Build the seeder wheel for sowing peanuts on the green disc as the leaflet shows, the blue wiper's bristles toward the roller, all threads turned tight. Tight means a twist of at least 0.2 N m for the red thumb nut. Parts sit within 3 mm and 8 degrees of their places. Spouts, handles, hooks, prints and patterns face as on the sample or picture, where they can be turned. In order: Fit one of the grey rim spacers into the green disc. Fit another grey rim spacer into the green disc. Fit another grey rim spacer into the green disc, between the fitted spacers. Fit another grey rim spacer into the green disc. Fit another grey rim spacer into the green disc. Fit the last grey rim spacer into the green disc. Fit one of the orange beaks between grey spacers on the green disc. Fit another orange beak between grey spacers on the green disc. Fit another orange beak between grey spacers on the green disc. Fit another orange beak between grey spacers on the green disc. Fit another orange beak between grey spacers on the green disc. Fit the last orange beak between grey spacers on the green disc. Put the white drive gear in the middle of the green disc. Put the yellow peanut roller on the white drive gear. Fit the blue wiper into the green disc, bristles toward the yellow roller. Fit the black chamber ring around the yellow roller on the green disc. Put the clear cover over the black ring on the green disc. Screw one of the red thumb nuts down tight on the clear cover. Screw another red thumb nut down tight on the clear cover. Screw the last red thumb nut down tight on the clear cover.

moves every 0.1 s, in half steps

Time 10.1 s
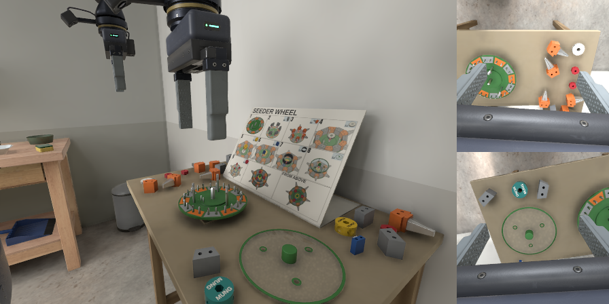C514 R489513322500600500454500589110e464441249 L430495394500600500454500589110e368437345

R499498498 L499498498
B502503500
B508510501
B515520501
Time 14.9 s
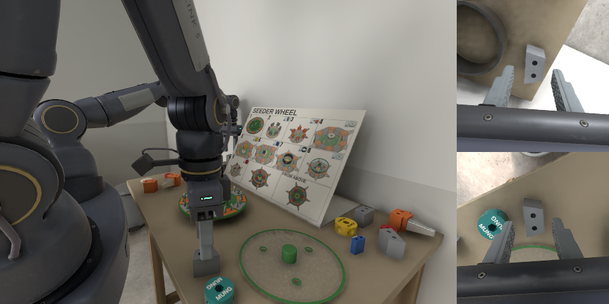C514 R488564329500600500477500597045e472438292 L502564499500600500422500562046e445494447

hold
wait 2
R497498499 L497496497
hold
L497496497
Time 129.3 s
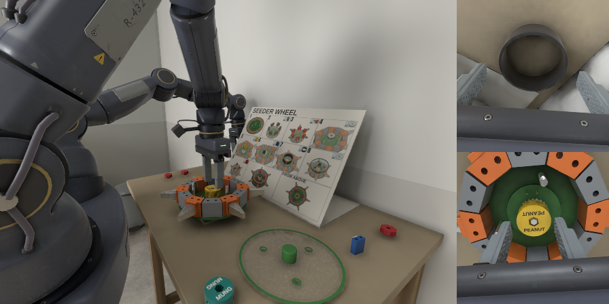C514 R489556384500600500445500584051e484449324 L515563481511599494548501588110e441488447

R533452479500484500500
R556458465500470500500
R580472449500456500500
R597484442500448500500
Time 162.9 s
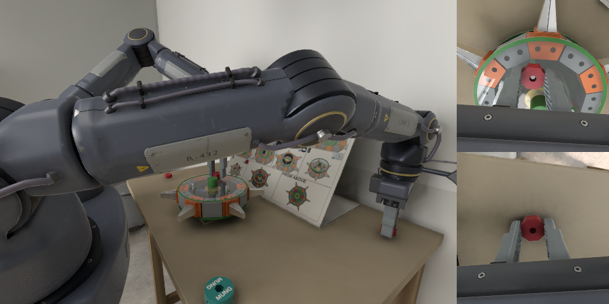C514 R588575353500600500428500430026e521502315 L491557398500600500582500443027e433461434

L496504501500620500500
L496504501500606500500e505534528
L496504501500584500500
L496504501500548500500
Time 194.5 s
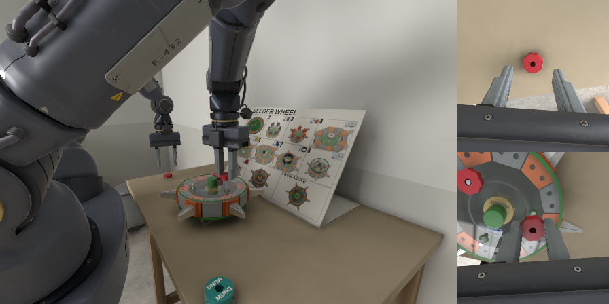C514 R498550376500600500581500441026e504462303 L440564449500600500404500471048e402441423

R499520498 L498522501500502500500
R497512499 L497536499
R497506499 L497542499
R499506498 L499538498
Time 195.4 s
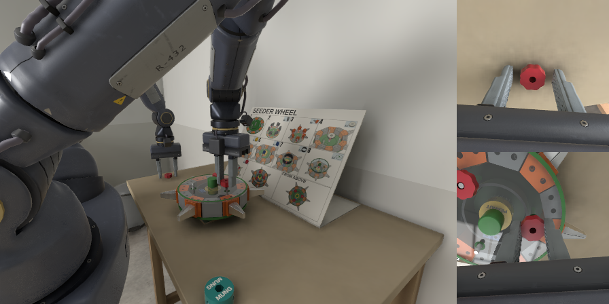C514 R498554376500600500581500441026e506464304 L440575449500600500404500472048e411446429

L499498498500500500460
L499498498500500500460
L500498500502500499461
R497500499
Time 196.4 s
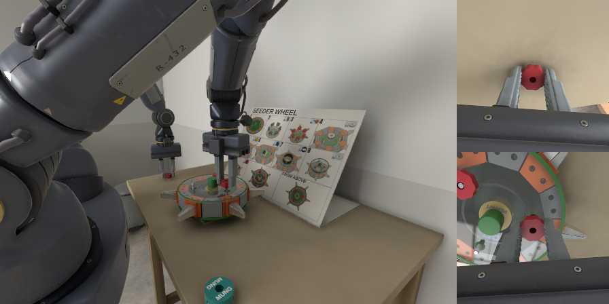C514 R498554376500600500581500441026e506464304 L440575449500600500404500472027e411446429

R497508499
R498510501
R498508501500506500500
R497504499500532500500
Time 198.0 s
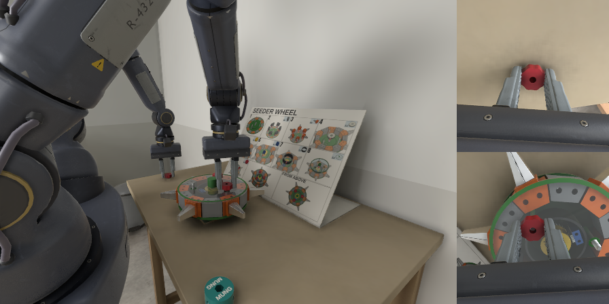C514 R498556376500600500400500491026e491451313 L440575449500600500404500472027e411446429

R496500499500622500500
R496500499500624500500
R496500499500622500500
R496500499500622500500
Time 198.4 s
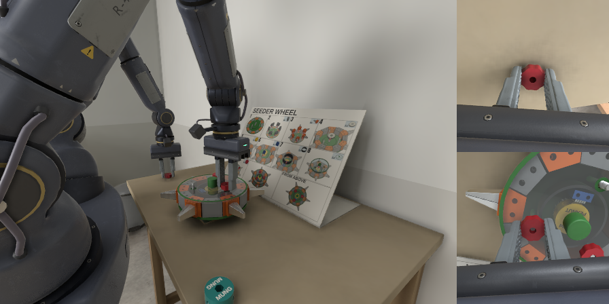C514 R498556376500600500430500571026e485447317 L440575449500600500404500472027e411446429

R496500499500624500500
R496500499500622500500
R496500499500624500500
R496500499500622500500
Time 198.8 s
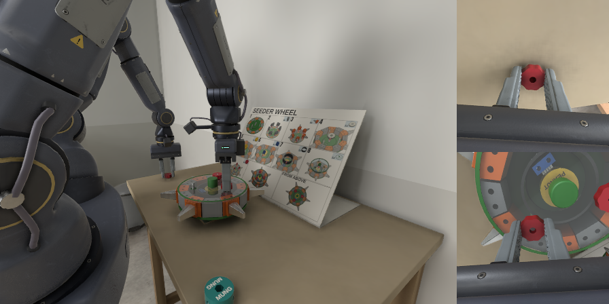C514 R498556376500600500513500599026e478445322 L439575449500600500404500472027e411446429

R496500499500620500500
R496500499500622500500e470496524
R496500499500622500500
R496500499500620500500
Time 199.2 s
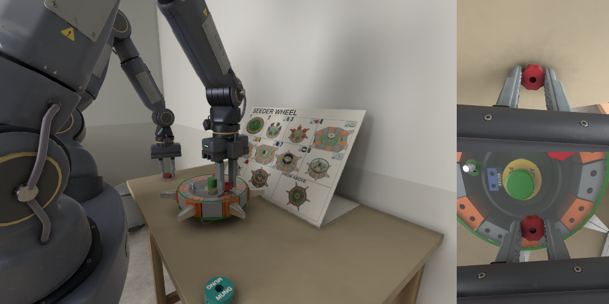C514 R498556376500600500585500553026e471443326 L439575449500600500404500472027e411446429

R496500499500620500500
R496500499500604500500
R496500499500584500500
R496500499500550500500
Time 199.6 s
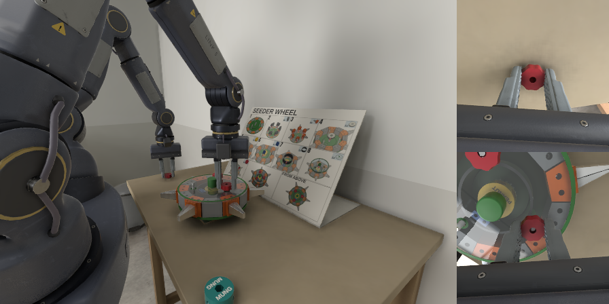C514 R498557376500600500598500480026e463443332 L439575449500600500404500472027e411446429

hold
R496500499500504500500
hold
R496500499500500500512
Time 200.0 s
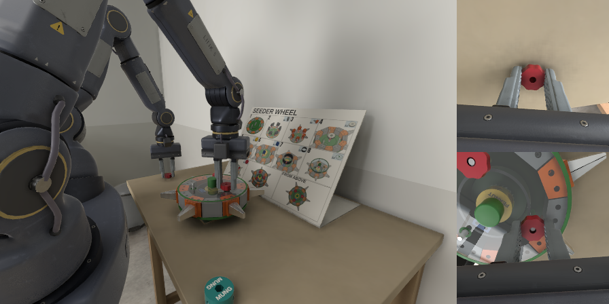C514 R498557376500600500596500472026e463443332 L439575449500600500404500472027e411446429

hold
hold
hold
hold
hold
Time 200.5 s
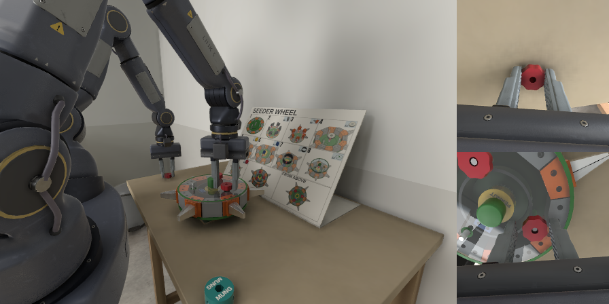C514 R498557376500600500596500473038e462443333 L439575449500600500404500472027e411446429

R501500497500496500500
R501498497500468500500
R499498498500436500500
R499498498500408500500
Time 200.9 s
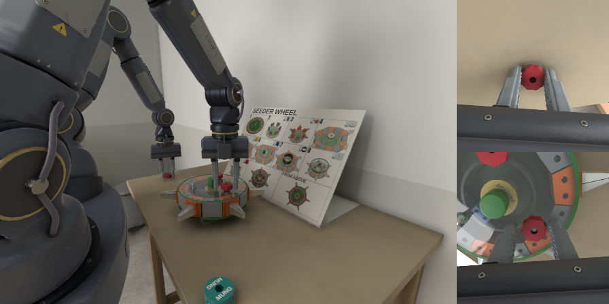C514 R498557376500600500600500504038e465443331 L439575449500600500404500472027e411446429

R499498498500390500500
R499498498500380500500
R499498498500380500500e545506471
R499498498500378500500
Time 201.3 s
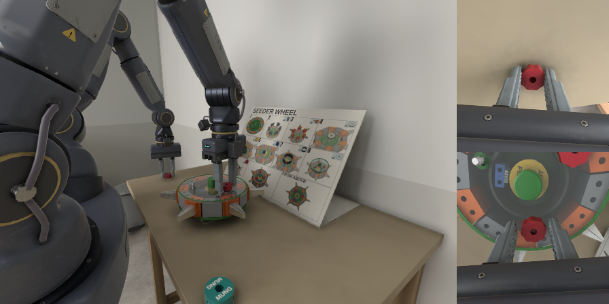C514 R498556376500600500561500579038e472443325 L439575449500600500404500472027e411446429

R499498498501378502500
R497500499500376500500
R499500498500380500500
R499498498500380500500
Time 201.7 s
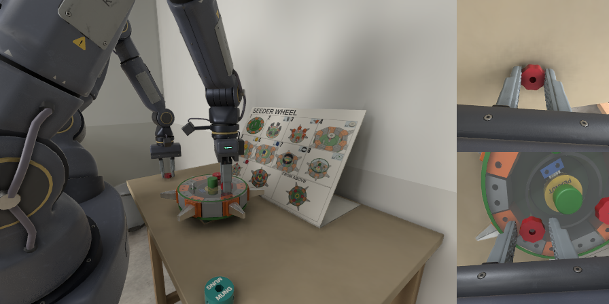C514 R498556376500600500475500597038e480445320 L439575449500600500404500472027e411446429

R499498498500380500500
R497500499500382500500
R499500498500380500500
R499500498500378500500
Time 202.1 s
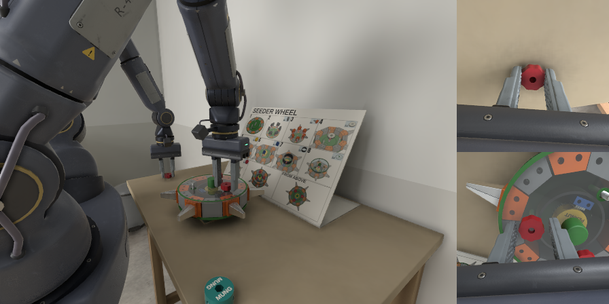C514 R498556376500600500410500543038e487448316 L439575449500600500404500472027e411446429

R499498498500378500500
R499498498500378500500
R499498498500378500500
R499500498500380500500
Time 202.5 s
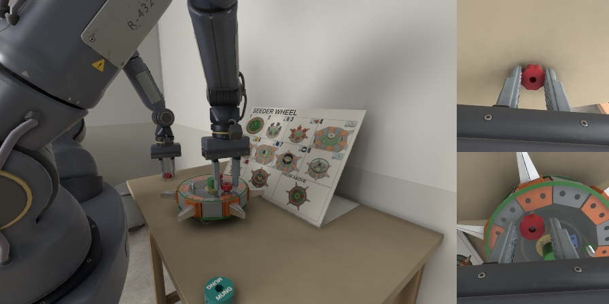C514 R498556376500600500410500456038e493452312 L439575449500600500404500472027e411446429

R497500499500376500500e535526485
R497500499500378500500
R499500498500378500500
R499500498500380500500
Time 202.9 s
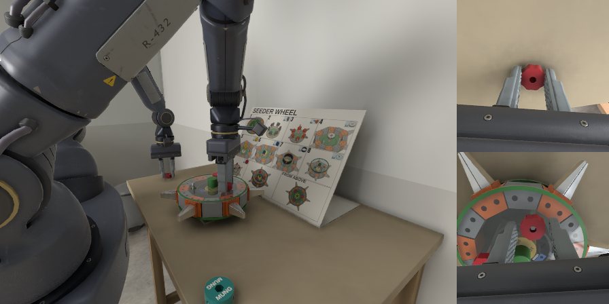C514 R498557376500600500479500402038e499457309 L439575449500600500404500472027e411446429

R499498498502382499500
R497498499502396499500
R497500499500416500462
R499500498500454500500
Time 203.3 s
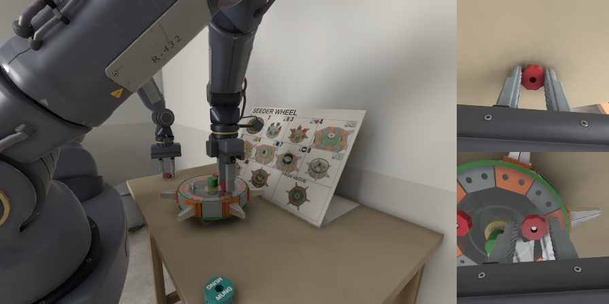C514 R498557376500600500546500411038e504461307 L439575449500600500404500472027e411446429

R499498498500484500500
hold
hold
hold
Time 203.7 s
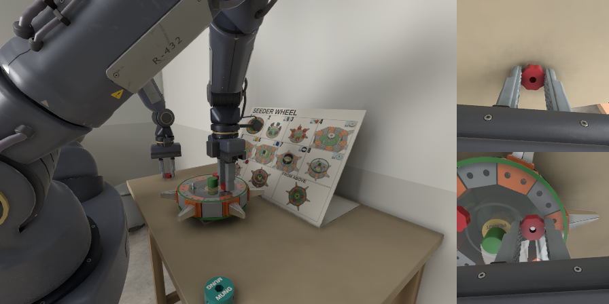C514 R498556376500600500549500413026e504462306 L439575449500600500404500472027e411446429

R498500501500506500500
R498500501500532500500
R498500501502564499500e491492505
R498500501502594499500
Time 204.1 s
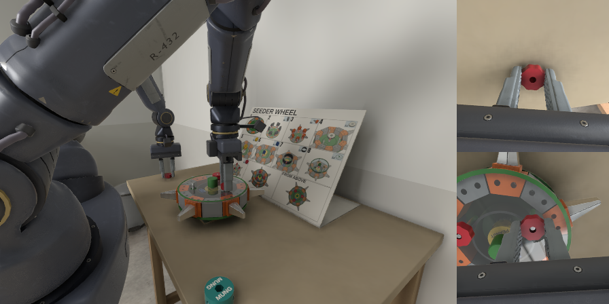C514 R498556376500600500519500402026e503461307 L439575449500600500404500472027e411446429

R498500501500612500500
R498500501500624500500
R498500501502622499500
R497500499500620500500
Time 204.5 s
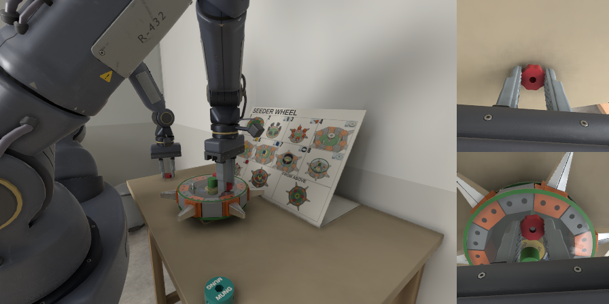C514 R498556376500600500445500416026e497455310 L439575449500600500404500472027e411446429

R497500499500622500500
R497500499500620500500
R497500499500622500500
R497500499500620500500
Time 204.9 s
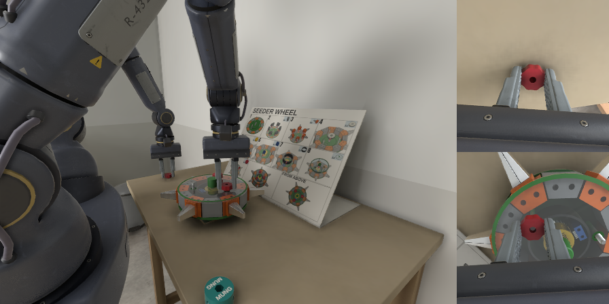C514 R498557376500600500400500502026e491451314 L439575449500600500404500472027e411446429

R497500499500622500500e474486517
R495500497500620500500
R495500497500622500500
R495500497500624500500
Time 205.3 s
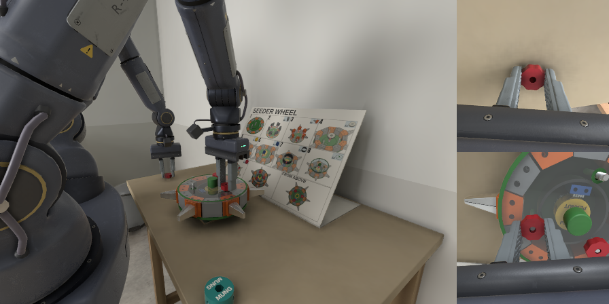C514 R498557376500600500438500579026e485447317 L440575449500600500404500472027e411446429

R496500499500622500500
R496500499500622500500
R496500499500622500500
R496500499500622500500
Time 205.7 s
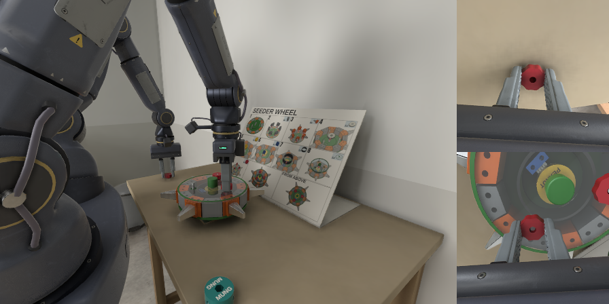C514 R498557376500600500523500597026e478445322 L440575449500600500404500472027e411446429

R494500500500622500500
R494500500500624500500e469494522
R494500500500622500500
R496500501500622500500
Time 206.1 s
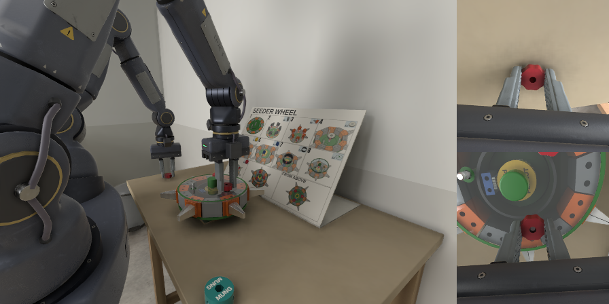C514 R498557375500600500591500542026e471443326 L440575449500600500404500472027e411446429

R496500501500620500500
R496500501500602500500
R496500501500582500500
R496500501500548500500
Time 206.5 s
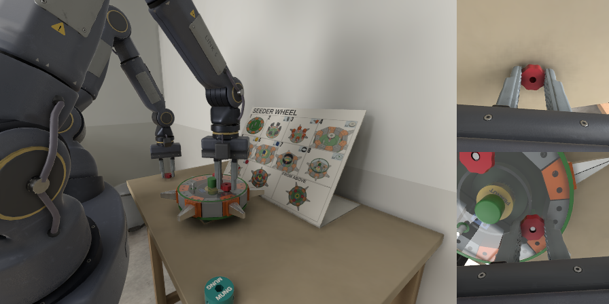C514 R498557375500600500597500475026e464443332 L439575449500600500404500472027e411446429

hold
hold
R496500501500500500512
hold
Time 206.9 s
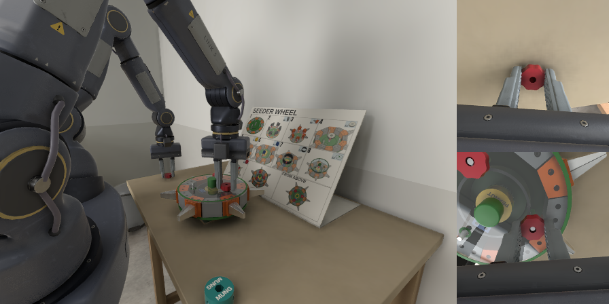C514 R498557375500600500596500471026e463443332 L439575449500600500404500472027e411446429

hold
hold
hold
R499498498500498500500
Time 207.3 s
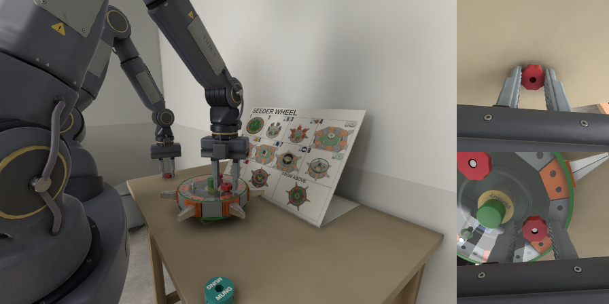C514 R498557376500600500596500472038e463443333 L439575449500600500404500472027e411446429

R499498498500494500500
R499500498500468500500
R499500498500436500500
R499498496500406500500
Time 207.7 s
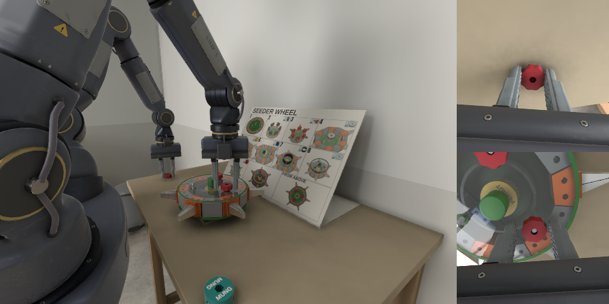C514 R498557376500600500600500504038e465443331 L439575449500600500404500472027e411446429

R499498496500388500500
R499500498501382502500
R499500498501378502500
R499498498500378500500e543508471
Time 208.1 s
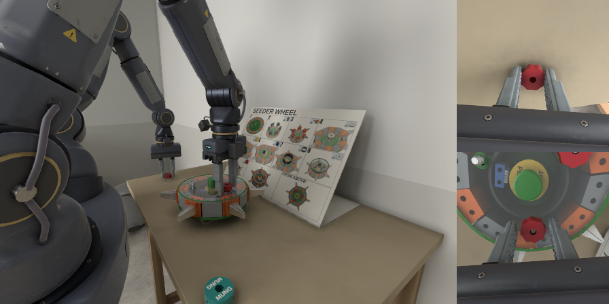C514 R498557376500600500560500580038e473444326 L439575449500600500404500472027e411446429

R499498498500380500500
R499498498500380500500
R499500498500378500500
R499500498500378500500
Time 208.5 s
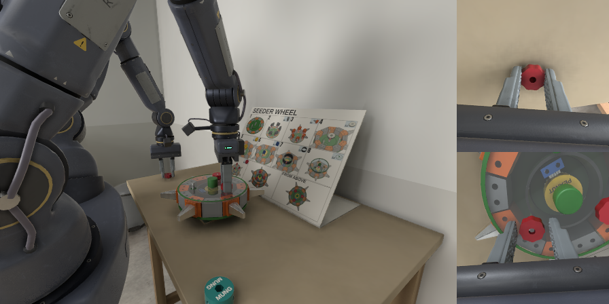C514 R498557376500600500486500599038e480446320 L439575449500600500404500472027e411446429

R499500498501380502500
R497498499501378502500
R499498498500378500500
R499500498500378500500
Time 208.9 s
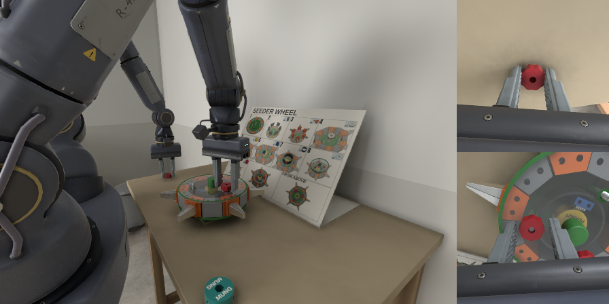C514 R498557376500600500410500543038e487448316 L439575449500600500404500472027e411446429

R499500498500380500500
R499500498500378500500
R497498499500380500500
R497498499500380500500
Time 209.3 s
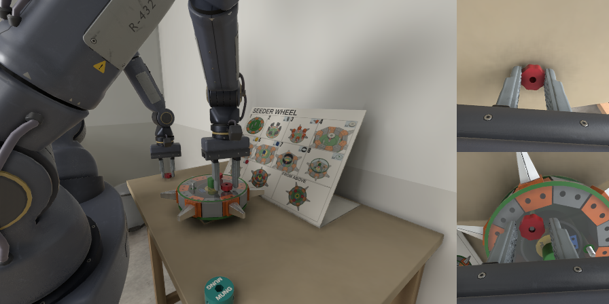C514 R498557376500600500410500455038e493452313 L439575449500600500404500472027e411446429

R499500498500378500500e534526481
R499500498500380500500
R499500498500378500500
R497498499502380499500
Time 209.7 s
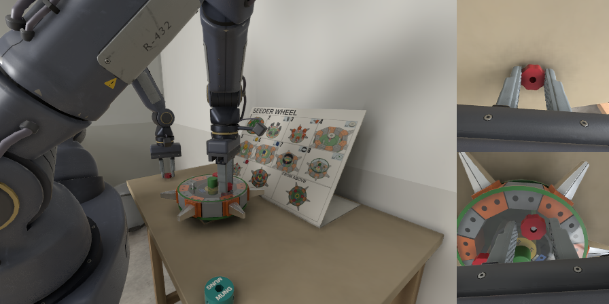C514 R498557376500600500479500402038e499458309 L439575449500600500404500472027e411446429

R499498498500384500500
R499500498500396500500
R499500498500418500462
R497500499500452500500
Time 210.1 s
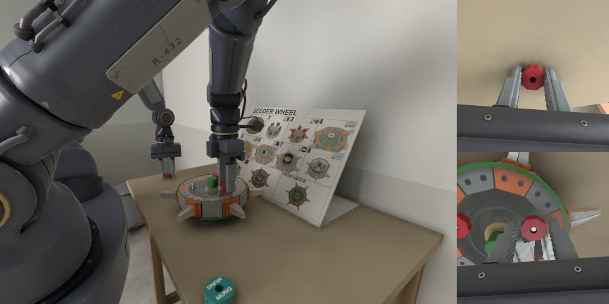C514 R498557376500600500545500411038e504462307 L439575449500600500404500472027e411446429

R497498499500482500500
hold
hold
hold
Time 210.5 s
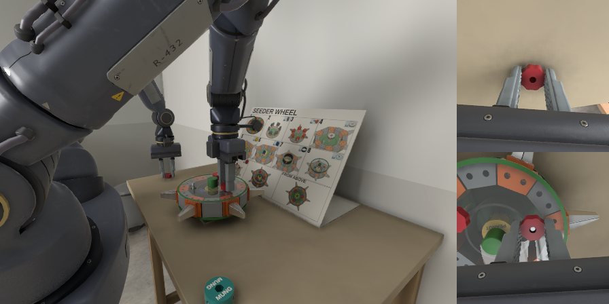C514 R498557376500600499548499412027e504462306 L439575449500600500404500472027e411446429

R498500501503506501500
R498500501502532499500
R498500501500562500500
R498500501500590500500e486486509
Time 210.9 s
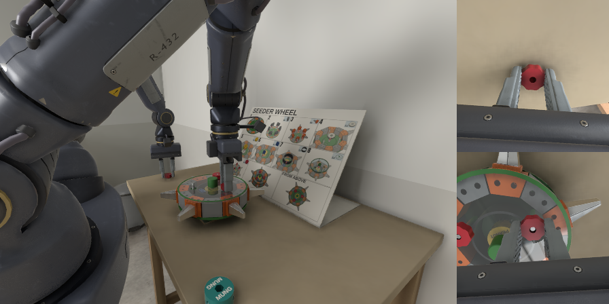C514 R498557376500600500519500402026e503461307 L439575449500600500404500472027e411446429

R498500501500610500500
R498500501500618500500
R497500499502620499500
R497500499502622499500
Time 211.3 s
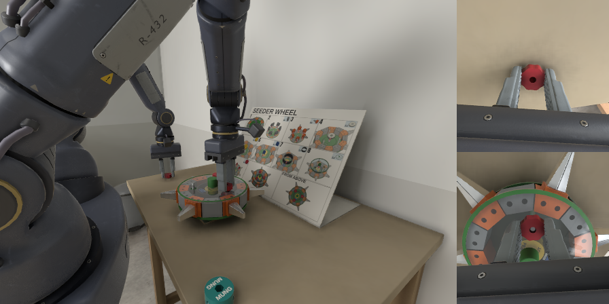C514 R498557376500600500438500422026e498456310 L439575449500600500404500472027e411446429

R497500499500618500500
R497500499500620500500
R497500499500618500500
R497500499500620500500
